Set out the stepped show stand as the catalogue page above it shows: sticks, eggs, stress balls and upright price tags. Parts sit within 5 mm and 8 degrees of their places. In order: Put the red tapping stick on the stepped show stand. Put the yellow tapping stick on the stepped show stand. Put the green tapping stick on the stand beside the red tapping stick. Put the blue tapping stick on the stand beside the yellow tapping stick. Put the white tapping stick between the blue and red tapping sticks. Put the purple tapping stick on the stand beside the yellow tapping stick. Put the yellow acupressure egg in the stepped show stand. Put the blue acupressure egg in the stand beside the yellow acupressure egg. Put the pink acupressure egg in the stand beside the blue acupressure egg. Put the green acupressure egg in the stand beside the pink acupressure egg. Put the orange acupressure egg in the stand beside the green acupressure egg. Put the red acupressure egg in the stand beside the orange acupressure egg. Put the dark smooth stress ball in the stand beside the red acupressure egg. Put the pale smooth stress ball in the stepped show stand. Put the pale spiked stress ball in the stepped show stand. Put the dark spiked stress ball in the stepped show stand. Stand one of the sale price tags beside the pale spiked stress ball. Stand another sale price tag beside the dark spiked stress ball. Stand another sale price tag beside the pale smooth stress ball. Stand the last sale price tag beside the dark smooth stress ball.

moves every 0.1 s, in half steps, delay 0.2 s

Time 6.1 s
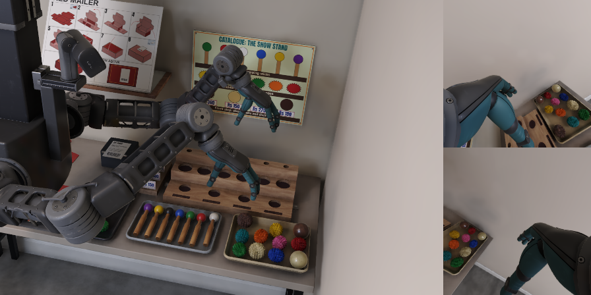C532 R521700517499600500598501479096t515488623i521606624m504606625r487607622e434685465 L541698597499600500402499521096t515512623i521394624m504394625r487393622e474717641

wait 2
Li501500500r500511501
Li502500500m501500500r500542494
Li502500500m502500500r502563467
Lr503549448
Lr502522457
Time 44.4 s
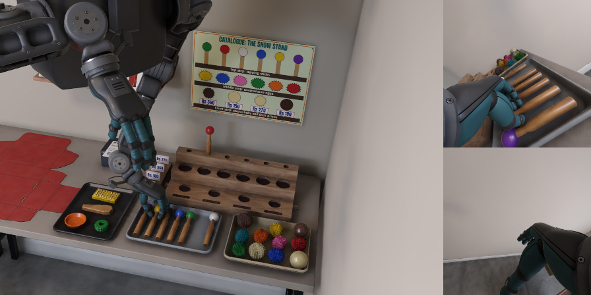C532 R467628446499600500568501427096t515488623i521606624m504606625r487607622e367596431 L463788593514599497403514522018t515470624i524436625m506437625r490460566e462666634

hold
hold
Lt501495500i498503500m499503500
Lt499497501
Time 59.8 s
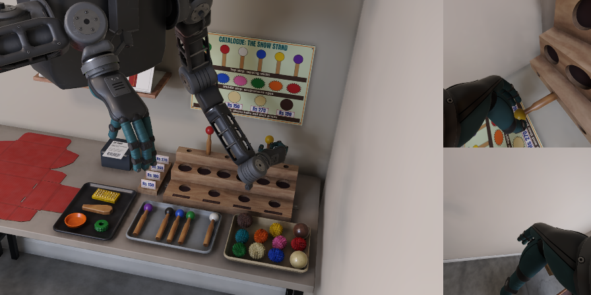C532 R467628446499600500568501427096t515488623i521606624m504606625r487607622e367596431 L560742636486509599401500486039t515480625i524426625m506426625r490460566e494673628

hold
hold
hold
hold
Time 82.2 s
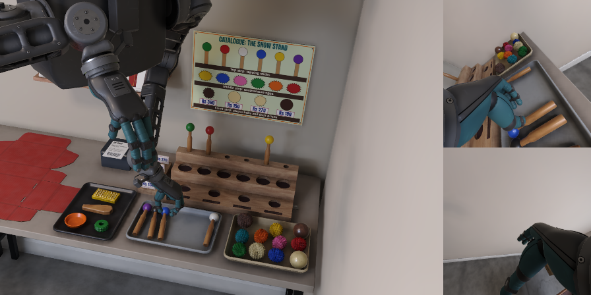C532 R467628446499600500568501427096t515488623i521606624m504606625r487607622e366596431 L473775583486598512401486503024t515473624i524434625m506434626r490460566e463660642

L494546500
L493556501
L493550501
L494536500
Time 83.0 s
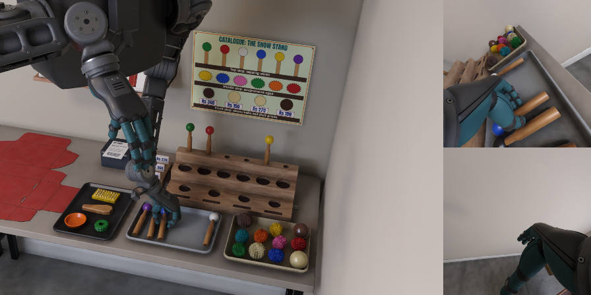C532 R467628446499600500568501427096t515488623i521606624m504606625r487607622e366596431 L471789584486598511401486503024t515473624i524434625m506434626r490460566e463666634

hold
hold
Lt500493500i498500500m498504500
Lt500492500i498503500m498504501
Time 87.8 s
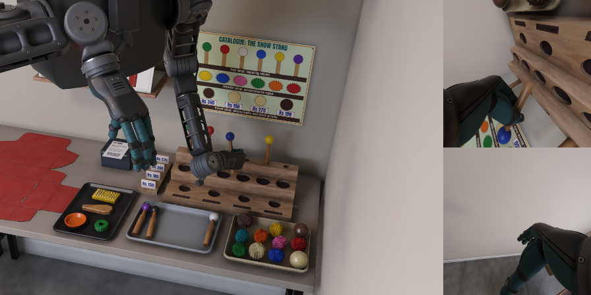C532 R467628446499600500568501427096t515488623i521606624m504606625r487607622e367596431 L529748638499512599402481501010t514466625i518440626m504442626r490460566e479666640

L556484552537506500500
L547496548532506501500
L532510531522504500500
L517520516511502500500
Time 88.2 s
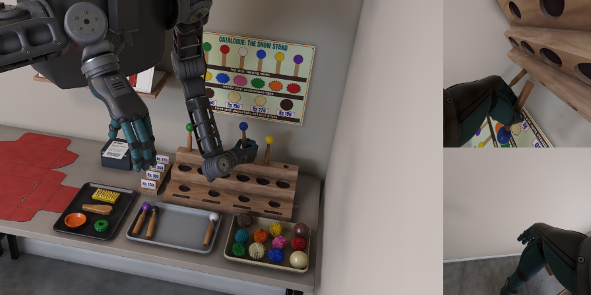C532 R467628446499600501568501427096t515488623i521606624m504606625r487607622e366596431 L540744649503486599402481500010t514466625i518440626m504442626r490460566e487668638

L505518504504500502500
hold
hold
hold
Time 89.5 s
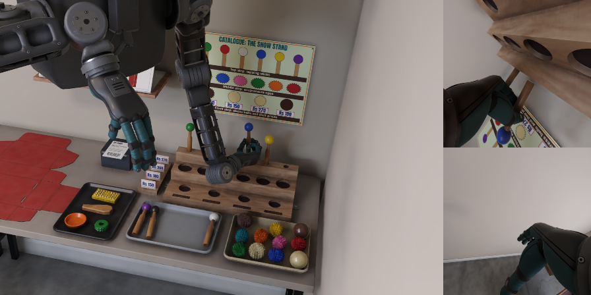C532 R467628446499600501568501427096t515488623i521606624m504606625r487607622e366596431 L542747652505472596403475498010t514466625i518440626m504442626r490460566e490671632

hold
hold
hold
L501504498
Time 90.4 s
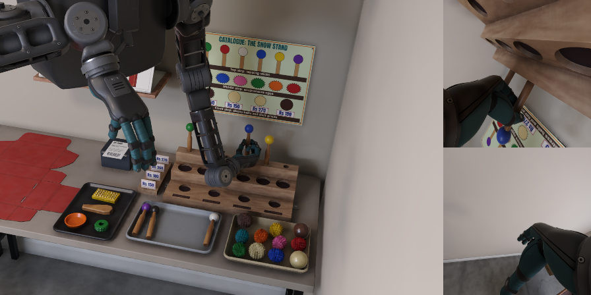C532 R467628446499600500568501427096t515488623i521606624m504606625r487607622e366596431 L542748652506467594404472496010t514466625i518440626m504442626r490460566e490673629

hold
L500508500
L501516498
L502524496
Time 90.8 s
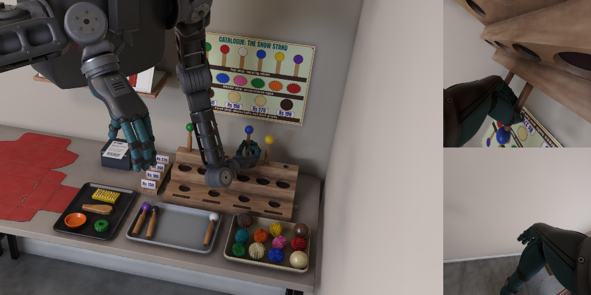C532 R467628446499600500568501427096t515488623i521606624m504606625r487607622e366596431 L542749652506467594404472496010t514466625i518440626m504442626r490460566e490673628

L501526498
L500524500
L500520500
L500512500
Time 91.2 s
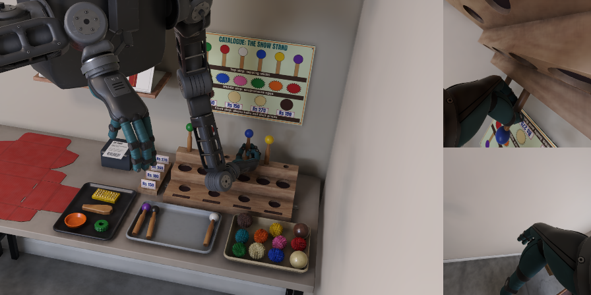C532 R467628446499600500568501427096t515488623i521606624m504606625r487607622e366596431 L542753652506467594404472496010t514466625i518440626m504442626r490460566e492676623

hold
L500500500
hold
hold
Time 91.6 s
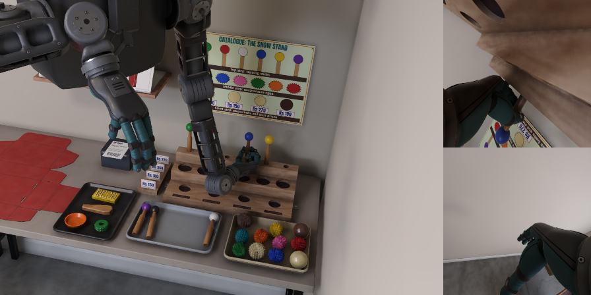C532 R467628446499600500568501427096t515488623i521606624m504606625r487607622e367596431 L542755652506467594404472496010t514466625i518440626m504442626r490460566e492677619

Lt500499500i500501500m500502499
Lt500501500i500501500m500501500
Lt500502500i500498500m500498500
Lt500504500i499495500m500495500
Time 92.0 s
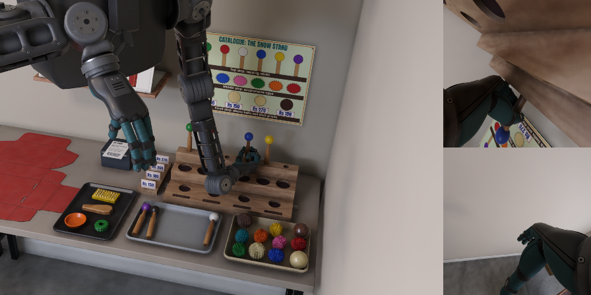C532 R467628446499600501568501427096t515488623i521606624m504606625r487607622e366596431 L542755652506467594404472496011t515467625i518439626m503442626r490460566e492677619

Lt500510499i500490499m500489499
Lt500507499i503493499m501491499
Li504497499m502495500
Li504500500
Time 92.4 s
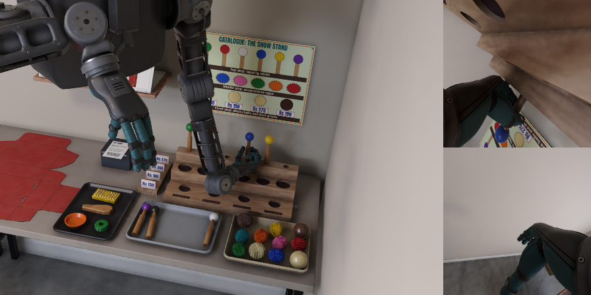C532 R467628446499600501568501427096t515488623i521606624m504606625r487607622e366596431 L542755652506467594404472496021t515471625i518434626m503437625r490460566e492677619

hold
Li502500500m501500500
L500500494t500499500
L499498482
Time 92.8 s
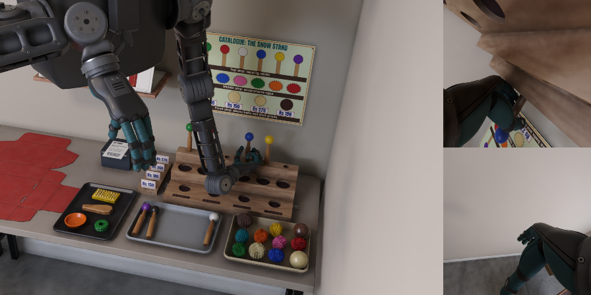C532 R467628446499600500568501427096t515488623i521606624m504606625r487607622e366596431 L542755652506467594404472496029t515475624i523431625m505432625r490460566e492677619

L497492462
L494484437e497500503
L492474423
L489466419
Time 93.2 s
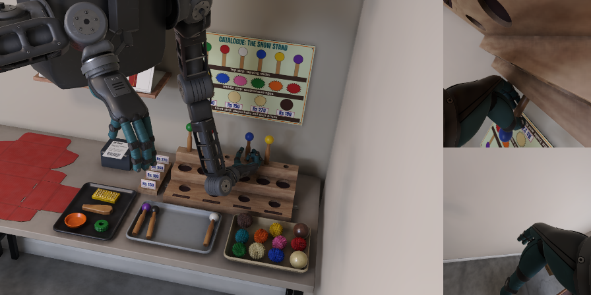C532 R467628446499600501568501427096t515488623i521606624m504606625r487607622e366596431 L542754647506467594404472496028t515475624i524431625m506432625r490460566e492677619

L487466434
L490474452
L496486474
L498494490
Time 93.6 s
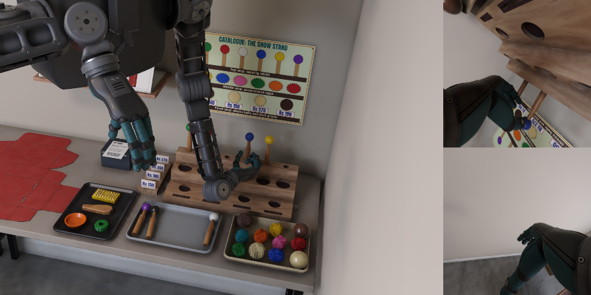C532 R467628446499600500568501427096t515488623i521606624m504606625r487607622e367596431 L539748632506468594404472496028t515474624i524431625m506432625r490460566e490677621

hold
hold
hold
hold
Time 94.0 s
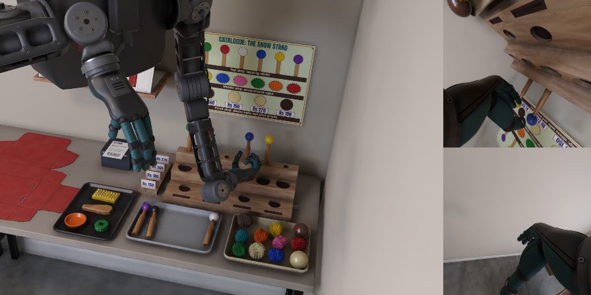C532 R467628446499600500568501427096t515488623i521606624m504606625r487607622e367596431 L539747629506467594404472496028t515474624i524431625m506432625r490460566e489677621

hold
hold
L499502497496500500500t500496500i500504500m500505500
L495504491490500498500
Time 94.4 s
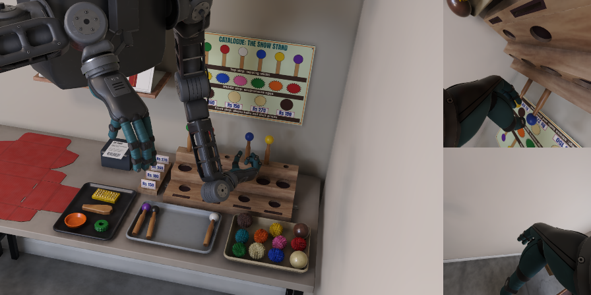C532 R467628446499600501568501427096t515488623i521606624m504606625r487607622e367596431 L539747630506467594404472496028t515474624i524431625m506432625r490460566e489677621

L488506482481502499500t500499500i500502500m500501500
L483508473473502497500t501495499i500502500m500502499r500500499
L478508469464502498500t500501500i500499500m500501500r500500499
L476510468462500497500t501494499i500503499m500504499
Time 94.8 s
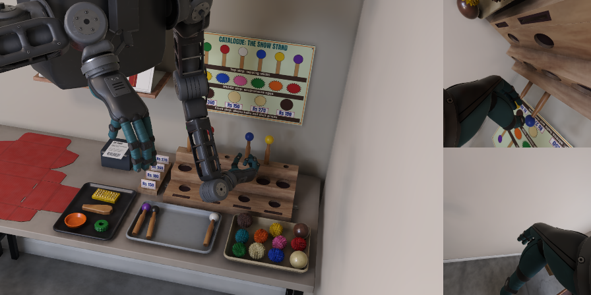C532 R467628446499600501568501427096t515488623i521606624m504606625r487607622e367596431 L537748627506476597404472499022t515471624i524435625m506435625r490460566e488677622

L475510468460500496500t501489497i499506498m500506498r500500497
L475510466460500496500t501485495i499508498m500507497e481486525
L477510466460502496500t499505501i500499501m500497501r500500501
L476510468460502496500t499510503i501496502r500500503
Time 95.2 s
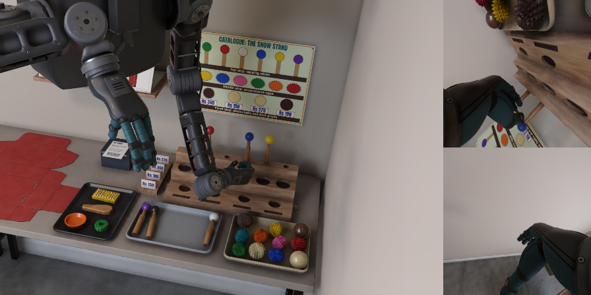C532 R467628446499600501568501427096t515488623i521606624m504606625r487607622e366596431 L532752620506506600403476507004t516460621i523441624m506442623r490460563e482674628

L474512469460500496500
L474512469460500498500
L476510468460502498500
L476510470460502496500
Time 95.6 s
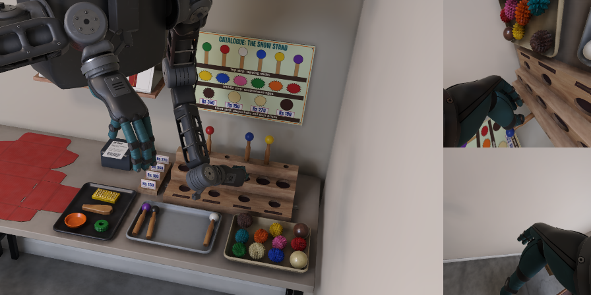C532 R467628446499600501568501427096t515488623i521606624m504606625r487607622e366596431 L527755613507533594403481514018t515469624i524437625m506437625r490460566e477671633

L476512470460500496500
L476512470460500496500
L476512470460502496500
L475512472460502496500
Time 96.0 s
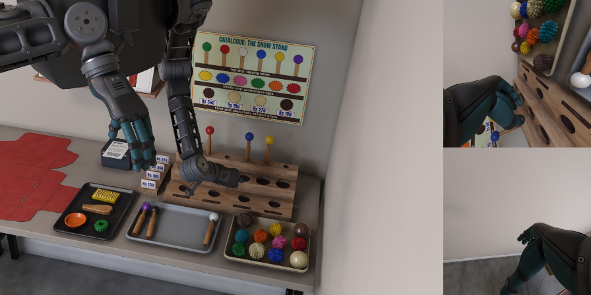C532 R467628446499600501568501427096t515488623i521606624m504606625r487607622e366596431 L522759606509558581403488519018t515470624i524437625m506436625r490460566e473667637

L475512472460502498500
L475512472460502498500
L475514472460500496500
L473514471460500496500
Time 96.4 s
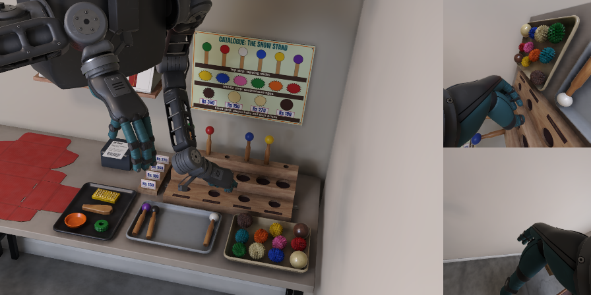C532 R467628446499600501568501427096t515488623i521606624m504606625r487607622e366596431 L518761601511576564403495522018t515470624i524437625m506436625r490460566e471664641

L475514472460500498500
L474514474460502498500e504482521
L477516473458502495500e506486518
L475518472460502496500
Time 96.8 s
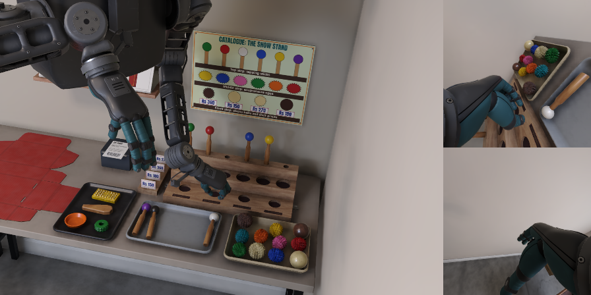C532 R467628446499600501568501427096t515488623i521606624m504606625r487607622e366596431 L512765593513592538403504523018t515470624i524437625m506436625r490460566e470659646

L476524475462500497500
L481532479467500497500
L487534486477500499500
L492532492
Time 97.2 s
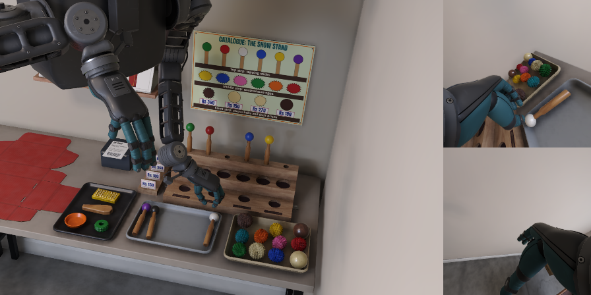C532 R467628446499600501568501427096t515488623i521606624m504606625r487607622e367596431 L508769588515598515403512521018t515470624i524437625m506436625r490460566e470658647

L499518497
hold
L500500500500500500500
hold
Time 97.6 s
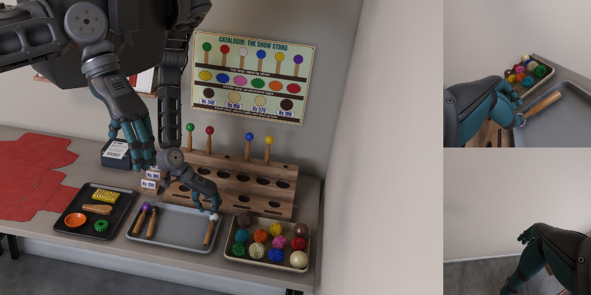C532 R467628446499600500568501427096t515488623i521606624m504606625r487607622e367596431 L506775586515599508403513520018t515470624i524437625m506436625r490460566e470660645

hold
L504510500
L512520498498500499500
L521538496
L525548498
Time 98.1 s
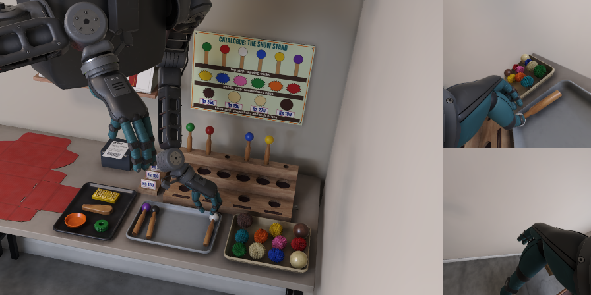C532 R467628446499600501568501427096t515488623i521606624m504606625r487607622e367596431 L507776586515598508403513521018t515470624i524437625m506436625r490460566e470661645

L519546497
L507536499
L495522502
L490512502
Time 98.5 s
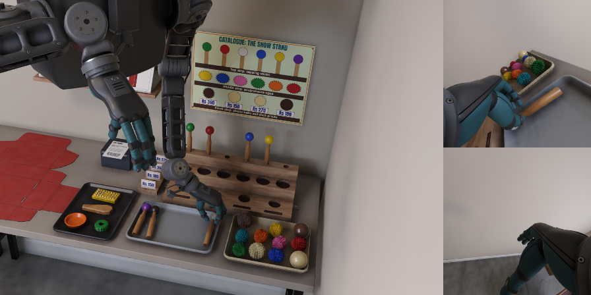C532 R467628446499600500568501427096t515488623i521606624m504606625r487607622e367596431 L511785586516598507403514520018t515470624i524437625m506436625r490460566e473667638

L490510504
L491512501
L494510500
L496506500
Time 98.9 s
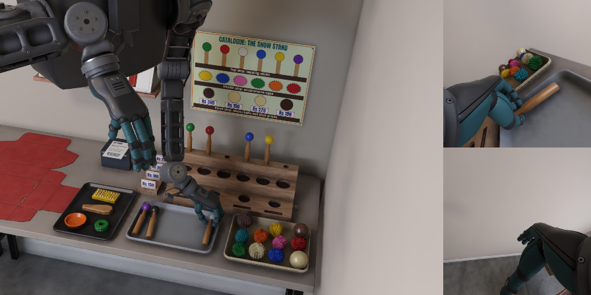C532 R467628446499600500568501427096t515488623i521606624m504606625r487607622e367596431 L509788586516599507403514520018t515470624i524437625m506436625r490460566e473668636

L497504501
hold
L500500500
hold
